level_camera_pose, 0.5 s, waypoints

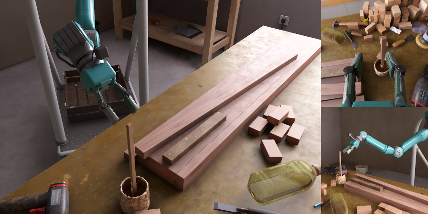R -83 429 581, 60 53 -60, -73 5 -68, 47. Camera 708, 1 58 81, 100 -1 0
R479607395560553440427505432047

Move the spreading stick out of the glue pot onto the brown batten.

R475604389568548445437500423047
